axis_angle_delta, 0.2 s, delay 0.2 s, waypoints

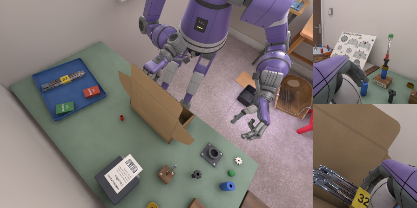R 354 -90 133, 43 -8 -90, 83 -35 43, 35, tips 14 20 124, 24 70 125, 6 70 125, -10 43 56. L 379 320 174, 58 -41 -71, -74 -63 -24, 54, tips 15 -12 124, 24 -81 125, 7 -81 126, -10 -40 66. Base. Camera 754 92 686, -51 -16 -85, -46 88 11

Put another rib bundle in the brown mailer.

right position: 3.3 8.7 -0.6; rotation: 0.13 0.98 0.15 23.2; gripper: 2.0; thumb: 0.2 1.6 -0.3; index: -0.1 -0.8 -0.2; middle: 0.0 -0.7 -0.2; ring: 0.0 0.0 0.0
left position: 0.0 0.0 0.0; rotation: -0.42 0.03 -0.91 0.4; gripper: 5.5; thumb: 0.0 0.0 0.0; middle: 0.0 -0.1 0.0; ring: 0.0 0.0 0.0
base: 0.0 0.0 0.0
